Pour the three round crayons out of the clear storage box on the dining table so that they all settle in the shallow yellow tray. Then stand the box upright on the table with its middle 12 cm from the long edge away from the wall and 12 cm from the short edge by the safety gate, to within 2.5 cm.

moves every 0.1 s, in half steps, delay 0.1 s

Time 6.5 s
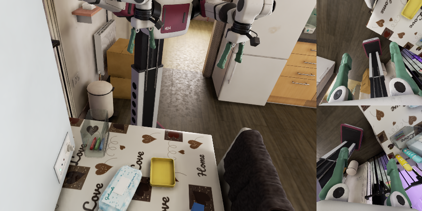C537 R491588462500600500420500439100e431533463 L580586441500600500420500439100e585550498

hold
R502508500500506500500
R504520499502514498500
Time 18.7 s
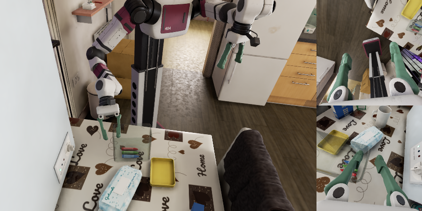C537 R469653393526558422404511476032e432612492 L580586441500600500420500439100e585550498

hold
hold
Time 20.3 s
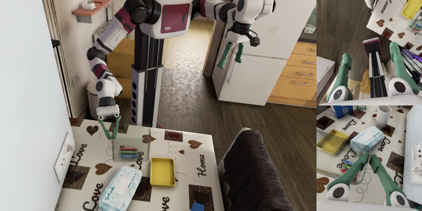C537 R469653393526558422404511476002e433612492 L580586441500600500420500439100e585550498

hold
R500490502
R498476502
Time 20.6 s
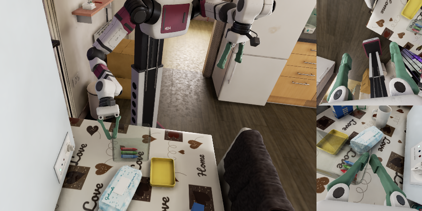C537 R469653393526558422404511476002e433612492 L580586441500600500420500439100e585550498

R500458500
R504444499502506500500
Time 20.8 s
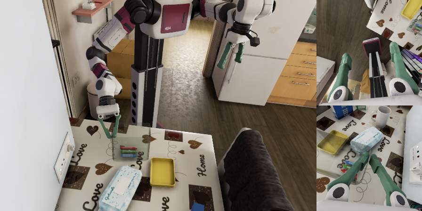C537 R469651393526558422404510476002e431611492 L580586441500600500420500439100e585550498

R518448499508520501500
R532458497514534500500
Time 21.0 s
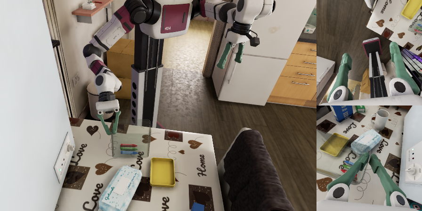C537 R469645393524558422403510478002e428607490 L580586441500600500420500439100e585550498

R537472494520540497500
R537482492526542496500
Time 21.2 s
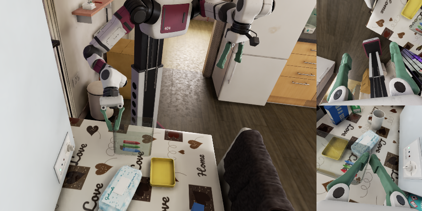C537 R472641392514562423401511490002e432609487 L580586441500600500420500440100e585550498

R537488492527540493500
R535492494529538491500
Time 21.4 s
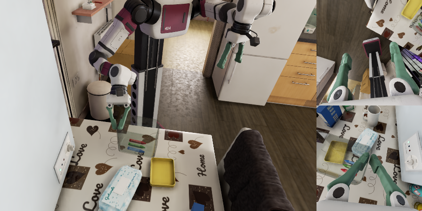C537 R476639391504569428401512507002e440613481 L580586441500600500420500439100e585550498

R534496498528538487500
R536498500524540488500
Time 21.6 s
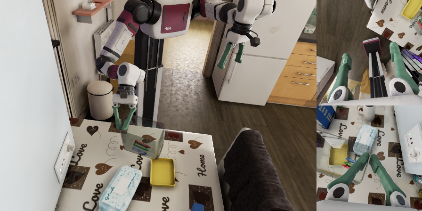C537 R480638391496577436404514523002e449615474 L580586441500600500420500439100e585550498

R541502501520542488500
R545504502518542487500
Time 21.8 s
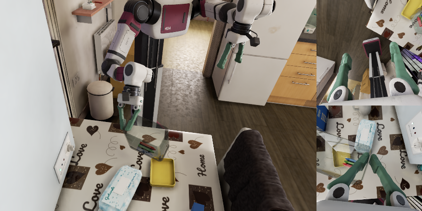C537 R484638390490583445409515538002e458616468 L580586441500600500420500439100e585550498

R547506504516542485500
R549506504516544485500
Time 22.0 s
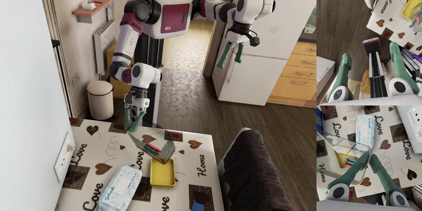C537 R488638391486587453417516554002e467616464 L580586441500600500420500440100e585550498

R551508503513544483500
R554508505511542482500
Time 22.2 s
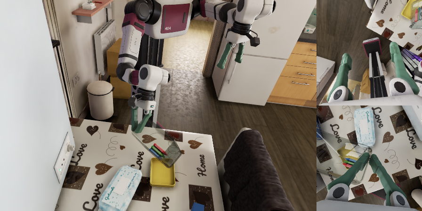C537 R494639391483590461429516568002e476615461 L580586441500600500420500439100e585550498

R556508505511542480500
R558510504509542480500
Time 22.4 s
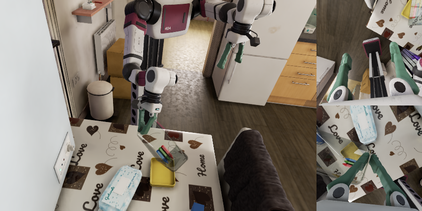C537 R500641391483593468442517580002e483613459 L580586441500600500420500439100e585550498

R562514504506542479500
R563518501506542477500
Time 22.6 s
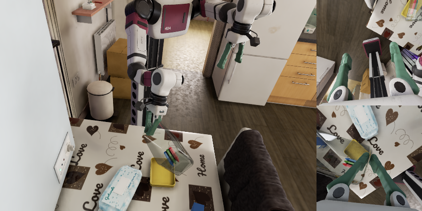C537 R506642392485595474457517589002e488611457 L580586441500600500420500439100e585550498

R565522501504542477500
R567524501502542475500
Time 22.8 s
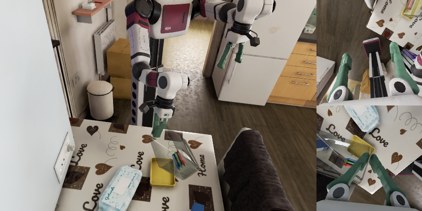C537 R511644392487597478469518594002e493609456 L580586441500600500420500439100e585550498

R567528499500540474500
R566532497500540474500
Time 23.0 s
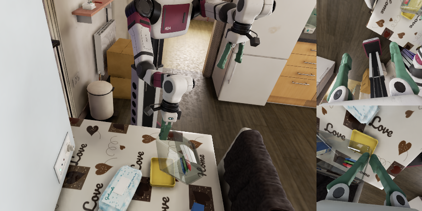C537 R520647392493598482491518598002e498608455 L580586441500600500420500439100e585550498

R564532495497536472500
R558530494493532473500
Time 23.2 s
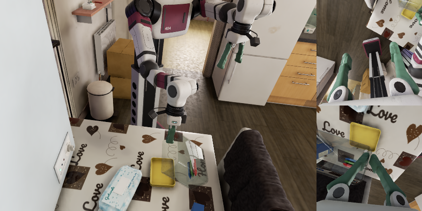C537 R528651391500598483508517598002e501607455 L580586441500600500420500439100e585550498

R542522495494524477500
R526514498495514485500
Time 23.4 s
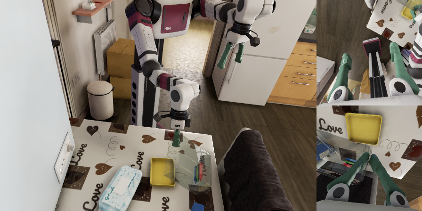C537 R534654391507598481522517596002e504607456 L580586441500600500420500439100e585550498

R512508500496508490500
R506502499
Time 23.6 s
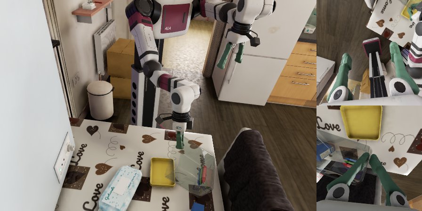C537 R537656390512597479529517594002e504607457 L580586441500600500420500439100e585550498

hold
R500498500498500498500
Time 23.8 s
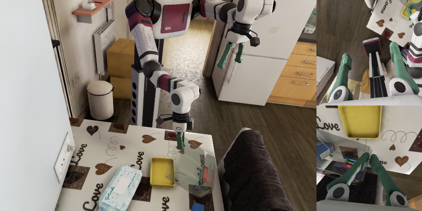C537 R538657390513597478531517594002e504607457 L580586441500600500420500439100e585550498

hold
hold
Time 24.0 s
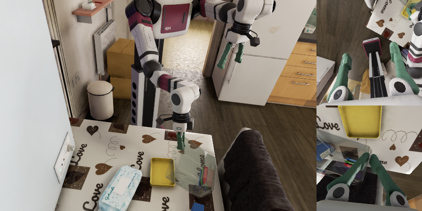C537 R538657390513597478531517594002e504608457 L580586441500600500420500439100e585550498

R500498500498500500500
R500498500
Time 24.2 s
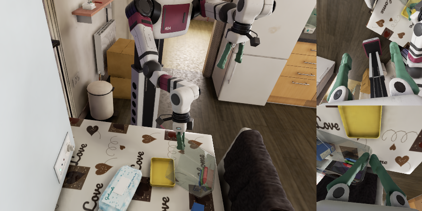C537 R538657390513597478531517594002e504608457 L580586441500600500420500439100e585550498

R500500500497500496500
R500504500496500490500
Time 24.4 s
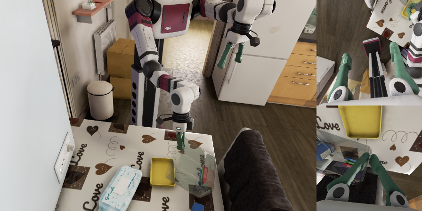C537 R538657390513597478531517593002e504608457 L580586441500600500420500439100e585550498

R498514500493500485500
R496524503492498475500
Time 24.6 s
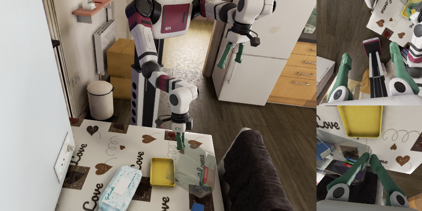C537 R538658390517596476532518593002e502609458 L580586441500600500420500439100e585550498

R496532503491498469500
R496534503488500468500
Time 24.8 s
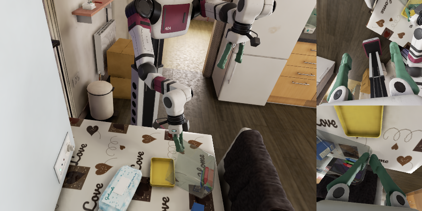C537 R538661390527593474532517593002e498612460 L580586441500600500420500439100e585550498

R496534501488500466500
R494536503488500466500
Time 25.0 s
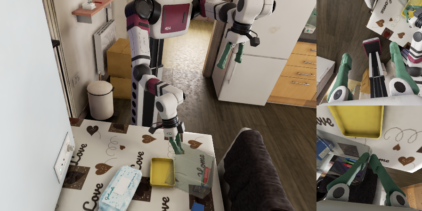C537 R537665390538587470535517592002e493616463 L580586441500600500420500439100e585550498

R494534503490500465500
R494530503490500465500
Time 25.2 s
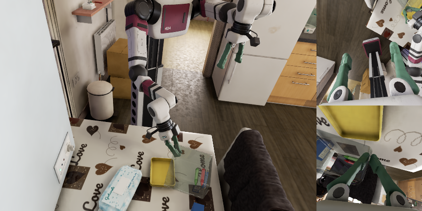C537 R537669391549580467536516592002e487618465 L580586441500600500420500440100e585550498

R494520501491500469500
R494506501491500473500
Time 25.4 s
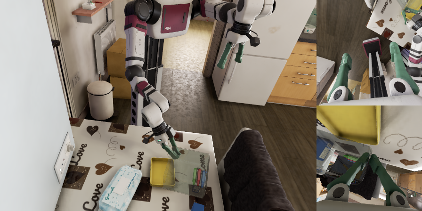C537 R536673391559572464538514591002e483620467 L580586441500600500420500439100e585550498

R494498501492500477500
R496498503495500481500
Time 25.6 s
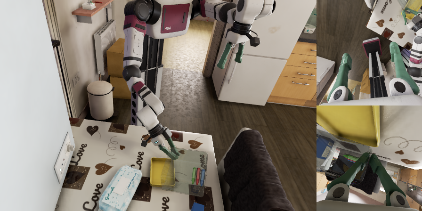C537 R536673391566565462540513591002e480620468 L580586441500600500420500439100e585550498

R498496502495500485500
R496496503496500487500
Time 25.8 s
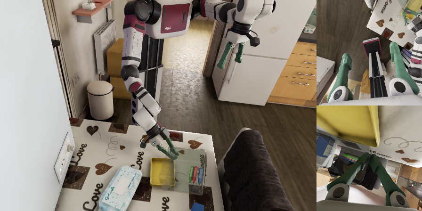C537 R536673391569561461540512591002e478621468 L580586441500600500420500439100e585550498

R496498503496500487500
R498498500496500487500
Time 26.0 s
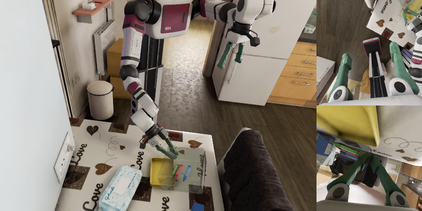C537 R535673391572557460541511591002e476621469 L580586441500600500420500439100e585550498

R496498501496500487500
R496496503496500487500
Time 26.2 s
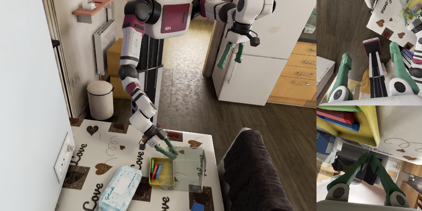C537 R535672391576551459542510590002e475620468 L580586441500600500420500439100e585550498

R498498502496500489500
R498498502496500489500
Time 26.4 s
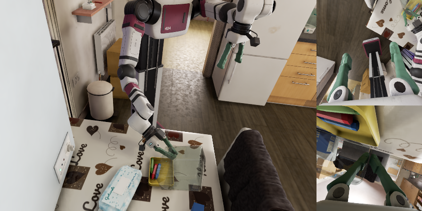C537 R535672391578547458542509590002e474620468 L580586441500600500420500439100e585550498

R496498503498500488500
R496498503498500488500
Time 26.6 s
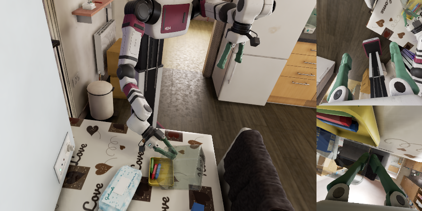C537 R534672391580543458543509590002e473620467 L580586441500600500420500439100e585550498

R498496502496498489500
R498496500496498489500
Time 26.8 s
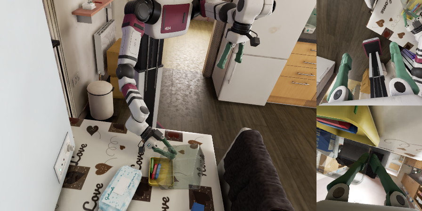C537 R534672391582539458543507590002e472619466 L580586441500600500420500439100e585550498

R498496500496500490500
hold
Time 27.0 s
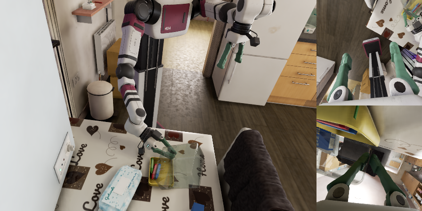C537 R534672391583536458543507590002e473618465 L580586441500600500420500439100e585550498

hold
hold
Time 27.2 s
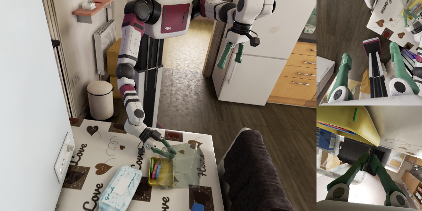C537 R534672391584534457543507590002e473617464 L580586441500600500420500439100e585550498

R500498502498500498500
hold
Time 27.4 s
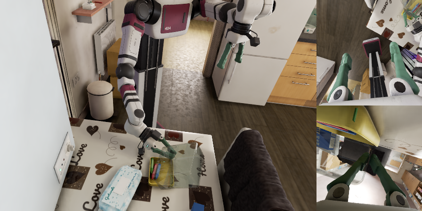C537 R534672391584534457543507590002e473617464 L580586441500600500420500439100e585550498

R498498502501498504500
R495498505504494510500
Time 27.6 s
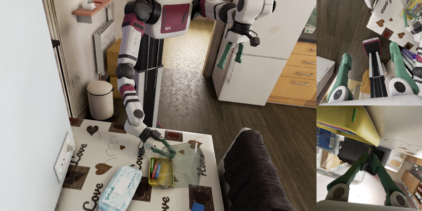C537 R534672392584533457543507590002e473617464 L580586441500600500420500439100e585550498

R486498511503488518500
R478498514503480528500
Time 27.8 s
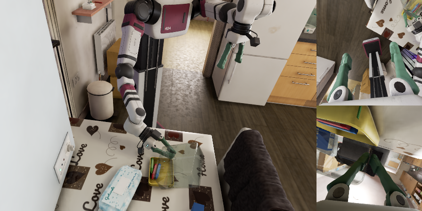C537 R533672392583539461540507591002e472617465 L580586441500600500420500439100e585550498

R472496515503470540500
R468496514504464546500
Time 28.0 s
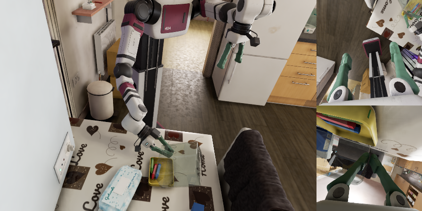C537 R530672394581550469530510595002e470618465 L580586441500600500420500439100e585550498

R467492510500460547500
R471488507496456545500
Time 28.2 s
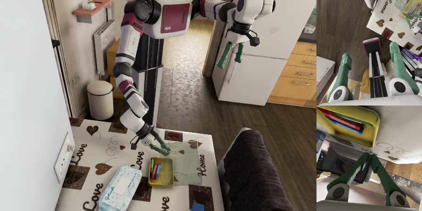C537 R526671395574564481514513598002e469616464 L580586441500600500420500439100e585550498

R474484504493454544500
R480478501491452540500
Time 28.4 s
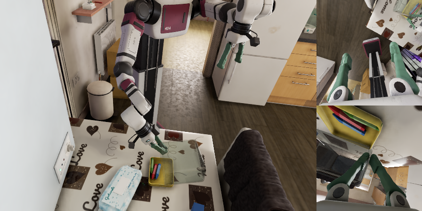C537 R523670396564576491495516599002e471614460 L580586441500600500420500439100e585550498

R486472498486450539500
R489468496484450537500
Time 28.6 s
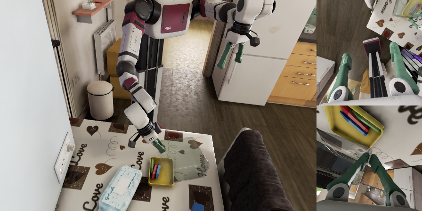C537 R521668396553585499475517595002e474611456 L580586441500600500420500439100e585550498

R495466495479450534500
R501464494477450530500
